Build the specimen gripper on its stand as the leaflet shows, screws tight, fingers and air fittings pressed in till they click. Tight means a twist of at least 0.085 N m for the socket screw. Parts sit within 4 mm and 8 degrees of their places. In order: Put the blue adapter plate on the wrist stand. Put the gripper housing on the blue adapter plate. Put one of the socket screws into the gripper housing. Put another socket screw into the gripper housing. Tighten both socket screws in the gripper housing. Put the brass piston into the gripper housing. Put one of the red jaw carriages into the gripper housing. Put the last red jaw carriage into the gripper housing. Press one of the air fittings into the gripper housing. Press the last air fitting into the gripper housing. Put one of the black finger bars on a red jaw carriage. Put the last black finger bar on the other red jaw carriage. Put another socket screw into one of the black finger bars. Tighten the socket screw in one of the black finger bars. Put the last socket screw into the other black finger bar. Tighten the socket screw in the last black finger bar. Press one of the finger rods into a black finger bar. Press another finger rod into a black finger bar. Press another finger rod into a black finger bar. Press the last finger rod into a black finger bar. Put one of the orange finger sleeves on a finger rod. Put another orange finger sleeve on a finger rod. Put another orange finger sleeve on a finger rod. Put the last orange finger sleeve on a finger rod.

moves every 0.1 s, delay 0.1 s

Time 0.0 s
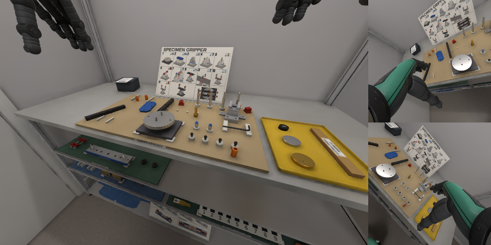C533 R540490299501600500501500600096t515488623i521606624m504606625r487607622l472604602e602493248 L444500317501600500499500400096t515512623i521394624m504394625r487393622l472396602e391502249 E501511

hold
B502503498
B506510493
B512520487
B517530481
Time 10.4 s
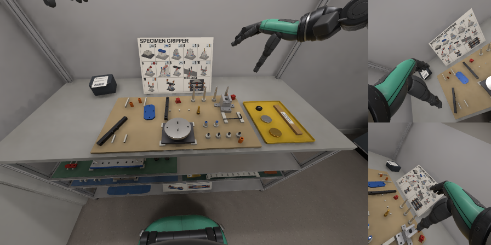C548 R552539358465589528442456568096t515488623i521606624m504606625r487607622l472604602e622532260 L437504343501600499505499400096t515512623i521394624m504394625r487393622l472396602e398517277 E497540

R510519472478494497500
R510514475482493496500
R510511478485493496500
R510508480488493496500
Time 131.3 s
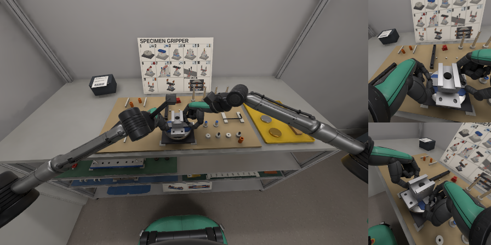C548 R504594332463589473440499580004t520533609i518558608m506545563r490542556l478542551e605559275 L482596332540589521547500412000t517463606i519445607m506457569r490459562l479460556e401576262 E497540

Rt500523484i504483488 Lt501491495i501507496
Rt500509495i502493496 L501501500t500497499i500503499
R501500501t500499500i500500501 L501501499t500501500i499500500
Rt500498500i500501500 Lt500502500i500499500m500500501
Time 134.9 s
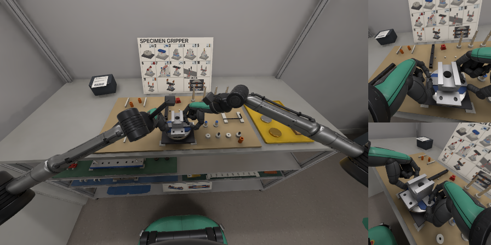C548 R504595332463589473441500581007t516529609i518560608m507543569r490541561l479539556e605561274 L482596331541589521546500411000t517463606i519439608m507457572r491459564l478460558e399575261 E497540

Rt502508495i501496498m499500500 L499500502t500503500
R498499502i501495498m500500498r500500498l500501498 Lt501499498i501504499m500499499l501500499
R498499502501501500500t502509495m500500498r500500498 L499500501500501500500m500500498r500500499l501500498
Ri501494497m500500498 Lm500500498r500500498
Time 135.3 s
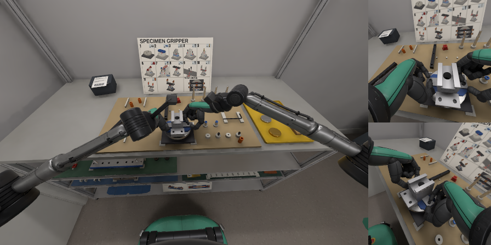C548 R504595332463589473440500580007t517529609i519559607m506543571r490541563l479540557e604561275 L482596332540589521548500412000t517464606i518440607m507457574r491460565l479461559e401576262 E497540

R498499502500501500500t501510494r500500499l500500499 Lt500497499i500502499m500500498l500500498
R498500502500510500500 L499500502500510500500t500497499
R499500501500527500500t501512493i501492496m500500499r500500499 L500501503500527500500t500496498i500502499m500500498r499500499e477482491
R499500500500539499500 L499502503500539500500t501496498l500500499
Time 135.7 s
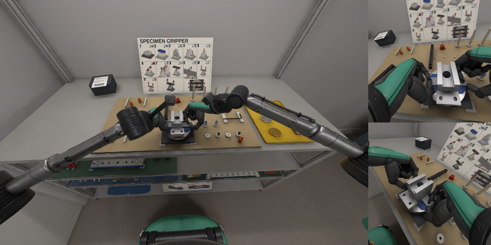C548 R504595332461589477449500586006t516530608i519558607m506543570r490541562l478540556e605561274 L482596332542589516537500407000t517463605i519443606m507457571r491460564l479461557e399575261 E497540

R498500499500544500500 L498502503499545500500t501495498i501503498r500499499
R497500499501546500500t504512493i502491495m500500499r500501499l500500499 L499501504499546500500i501505498r500499499
R497500499501546500500t504513493i502490495 L500501504500545499500t500495499m500500499
R498499500501539500500e468520515 L500500504501538499500t500494498i501506497r500500499l500500499
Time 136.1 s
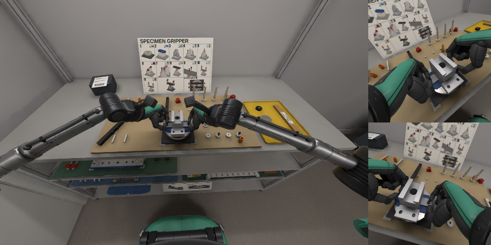C548 R505595332456589505512500599003t515532607i519557607m506544569r490541561l478540555e603566273 L482596332542590487473499404000t518462605i519442607m507457570r490459562l479460556e391565260 E497540

R498499501501522500500t504513494i502489494m500500499r500500499 L500500503501521499500t500493497i501506497
R498499502t502507497i501493496 L500500501500507499500t500496498i500504498
R498499501500502500500t500501500i500499499m500500501r500500501 L500501499t500499500i500501500l500500501
R497499501t500498500i500501499m500500501r500500501 L499501499t500501500i500499500r500500501
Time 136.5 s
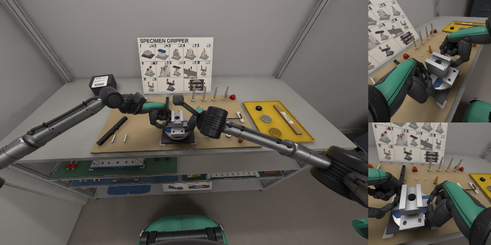C548 R505595332459589518539500592001t515534606i519557608m506544568r490541560l478540555e595572276 L482596332538589476448500415000t518462605i519443607m507457569r490459562l478460556e392563263 E497540

L499501499500501500500t500502500i500498500
R498500500t501498501 Li500498500
Rt500500501
R500500500500494500500 L500500499500493500500
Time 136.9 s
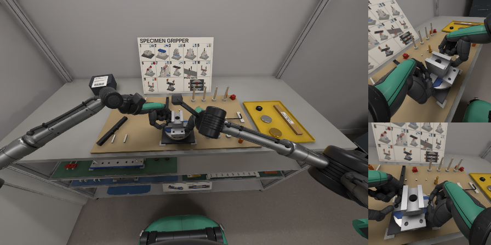C548 R504595332459589518539500592003t515533606i519559607m506544569r490541561l478540555e595572276 L482596331538589476447500415000t518464605i519440607m507457569r490459563l478460557e392563262 E497540

R501500501500476500500i499500500 L500500498500476500500e496507488
R501501502500461500500 L500500497500461500500t500502500m500500502r500500501l501500501
R502501502500454500500 L500500497500455500500e505518490
R502501503499453501500i500499500 L501499498500454500500r500500501
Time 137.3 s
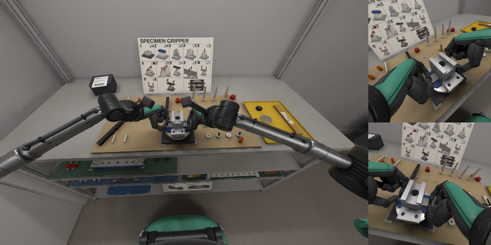C548 R504595332456590500500500600002t516534605i518559607m506544569r490541561l478540555e602567273 L482597331544589493485499401002t517465605i519440607m507457570r490459563l479460557e391566259 E497540

R501500504499455502500t498499501 L501499499500454500500
R500500504500460502500t501501501i500501501m500500506r500499505l501499505 L501499499501458500500t500498501i500501501m499500503r500500503l500500502
R500500503501475502500t502504501 L501499500501474500500t500496501i500504501
R499500502 L500499501
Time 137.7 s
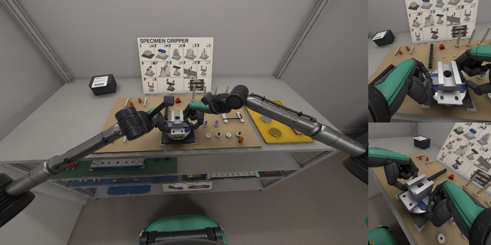C548 R504595332463589474443500582002t517534606i518560608m506543572r490540564l479539558e605560274 L482596331541589520545499411001t517465606i519440608m506457573r490459565l479461559e399576260 E497540

Rt500503500 Lt500499500i500505500
Rt500502498i500496498 Lt500502500i500505500
R499500501m500500498r500500499l500500499 Li500501500
Rr500500498l500500498 Lt501497498i501503498m500499499r500500499l500500499
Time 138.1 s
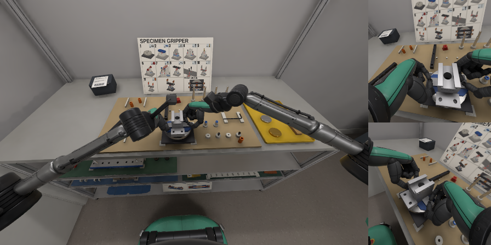C548 R504595332463589473440499580000t517536606i518558607m506543574r490540566l479539560e605560275 L482596332540589522548500412000t517465607i519445609m506457574r490459566l479460560e402577261 E497540

R499500501500501500500i500498500m500500498 Lt501494498i501504498r500500498
R499500500500504500500r500500498 L500500500500504500500t501495498m500500498l500500498
R500500499500518499500t500503499m500500499l500501499e504505493 L500501502500519500500r500500498
R501501498500534499500t500504499i500498499e503512489 L500501502499534500500
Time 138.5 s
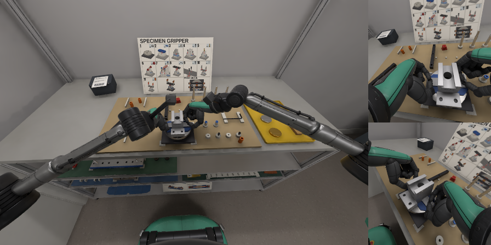C548 R504595332462589475445499583000t517536605i519556607m506543572r490540564l479539558e605560275 L482596332541589519542500409000t517464606i519445608m506456572r490459565l478460558e401577261 E497540

R501501498500543499500t501504499 L500502502499543500500m500500499
R500500498500546500500 L501502502500546500500i501504497
R499500498501547500500i501496498m500500499 L501502502500546500500
R499500498501546500500t501505499r500500499l500500499 L502501502500544499500
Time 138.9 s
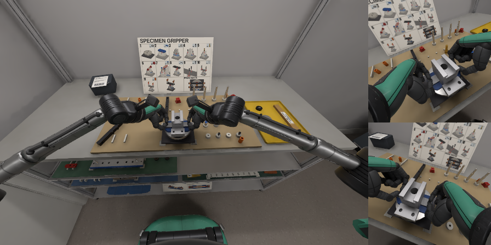C548 R505595332455589502504500600000t517536605i519557607m506543571r490540563l479540557e604566272 L482596332543590491481499402000t518464606i519444608m506457571r490459564l478460557e392568258 E497540

R499500499501531500500t501505498i501495498m500500499 L502500501501530499500t500495498i500507497m500500499r500500499l501500499
R499500500t501505498i500496498 L501500500501512499500t500496499i500505498
R499500499500503499500t501502499i500498499 L500500499t500499499i500502499l500500499
Rt500499500i500501500r500500501l500500501 L499501498t501500500i501499500m500500501r500500501l499500501
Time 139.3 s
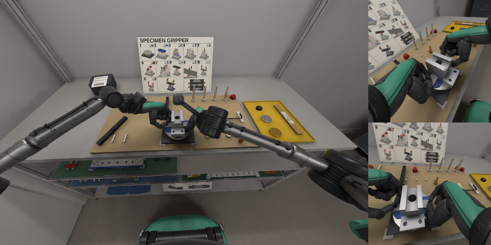C548 R505595332458589518538499592000t517536606i519556607m507543570r490540562l478540556e595574275 L482596332539589477448500414000t517463606i519444608m506457570r490459563l479460557e393565262 E497540

R499500499t500498500i500501500m500500501 Lt500502500i500498500r500500501
Rt500497500i500502500 L500500498t500503500i500498500l500500501
L500500498500501500500i500498500
R500500499t500499500 Lt500501500
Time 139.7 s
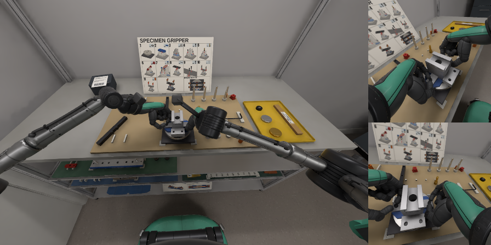C548 R504595332459589518539499592001t517534605i519558607m507543571r490540563l478540557e594574275 L482596331539589477448500414001t517465605i519442608m506457571r490459564l478461558e393565262 E497540

L500500500500500500500
Li500499500
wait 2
R501500500 L500499500m500500501r500500501l500500501
Lt500501500i499499500m500500502r500500502
Lt500501501m500500502l501500501
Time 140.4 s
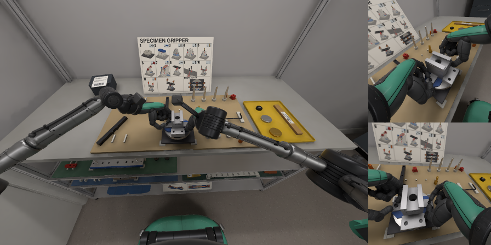C548 R504595332459589518539499592002t517534605i519559607m507543571r490540563l478540557e594574275 L482596331539589476448500415003t517466606i519440608m506457571r490459564l478461558e393565262 E497540

Lm500500502l501500501
hold
R500500500500492500500 L500500499500491500500
R500499502500474501500e525483491 L500500498500474500500
R500499502500460501500t500500501 L500500496500461500500
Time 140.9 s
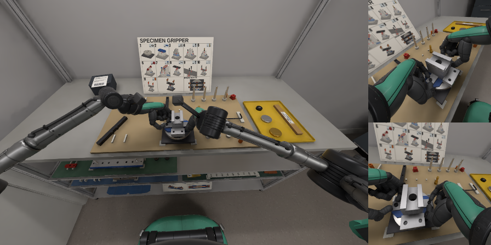C548 R505595332458589516535499594002t517534605i519559607m507543571r490540563l478540557e595573274 L482596331540589478452500412004t517467606i518439608m506457574r490459566l479461559e392565261 E497540

R501499502499454501500 L501500496500455500500
R501499503499454501500 L502500497500454500500
R500500504500455501500 L502499499501455500500
R499499504501461502500t500502501i499501501m500500503r500500503l501499502 L501499499501460500500t500497500i500503500e530521515
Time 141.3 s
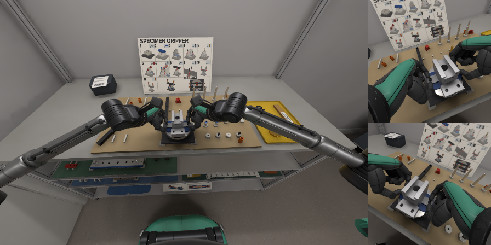C548 R504595332457589487473501596002t517535606i519559607m507543571r490540563l478540557e606563272 L482596331545589505512499401004t517467606i518439608m506457574r490459566l479461559e393570258 E497540

R499498503501477502500t500504501 L500499500500476500500t500495500i500505500
R499499502500492501500 L500500501
Rt501503498i501496498 L499500501i501505500
Rm500500499r500500499l500500499 Lt500503500i500505500
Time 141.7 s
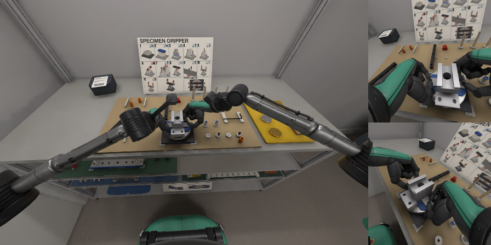C548 R504594332463589473440499580000t517536607i518560608m507543574r490540566l479539559e604561275 L482596332540589522548500412000t517464607i518443608m506457574r490459566l479461559e401576262 E497540

Rm500500498r500500498l500501499 Li500505500
Rl500501498 Lt501497497i501503497
R499500500500501500500t500504498i500498500m500500498r500500498 L500501500500501500500i501503497m500500499r500500499l500500499
R500500500500505500500t500505498i500498500 L500500500500505500500t501494498i501504497m500500498r500500498l500500498
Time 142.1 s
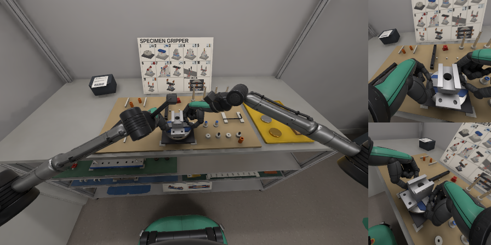C548 R504594332463589473440499580000t518536606i519557606m507543572r490540564l479540558e604561275 L482596332540589521548500412000t517465606i519446608m506457574r490459566l479461559e401576262 E497540

R500501499500520500500t500506497i500497499m500500498r499501498l500500499 L500500501500520500500i501505497m500500497r500500497
R501501498500535499500t501507497i501496498 L500501502500535500500t501494498i501506497l500500498
R500501497500543499500i501495498 L501501502500543500500t501493497i501507496m500500498
R500501498500546500500t502507497r500500499l500500499 L501501502500546500500
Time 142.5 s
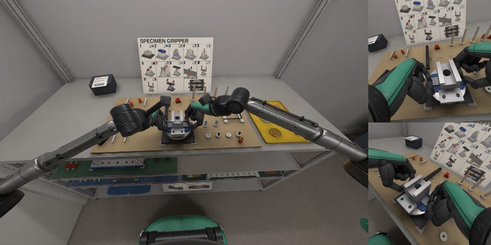C548 R505595332458589484464500593000t517537606i519557607m507543570r490541562l479540557e606562272 L482596332544589509521500402000t517464606i519445608m506457571r490460563l479460557e395572259 E497540

R499500498500547500500t502507497i501494497m500500499 L501501502500547500500t501493497i502509496m500500499r499499499
R498500498501544500500t502508496e467523515 L501501502500543499500
R498500499501529500500 L501500501500527499500t502492496i502510494m500500499l500500499
Rt502507497 L501501500500511499500t501494497i500508495r500500499
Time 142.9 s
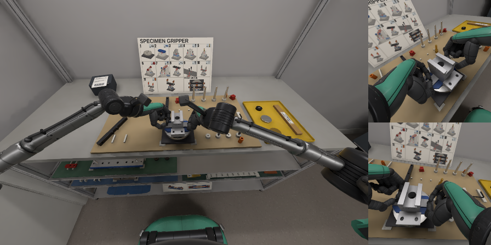C548 R505595332456589514529500596000t517537606i519556607m507543569r490541562l478540556e598570274 L482596332540589480456500410000t517464606i520445608m506457570r490459562l478460556e391564262 E497540

R499500500t501502499i500498499 L500501498t501498499i499503498r501500500
R498500499500501500500t500499500i500501500 L500501497t500501500i499499500m500500501l500500501
Rt500498500 L499501497t500502500i500499500r500500501
Rt500497500i500502500 Lt500503500i500498500
